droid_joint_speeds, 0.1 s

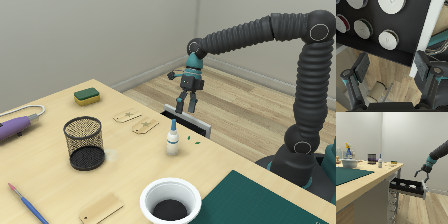R joints 22 4 111 27 67 6, 501 -76 126, 18 39 -91, -60 -69 -41, 80. Torso joints 102. Camera 639 811 695, -7 -84 -54, -100 6 3

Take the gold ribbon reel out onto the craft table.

[-0.52, -0.01, 0.00, -0.69, -0.19, 0.94, 0.16, 0.000]
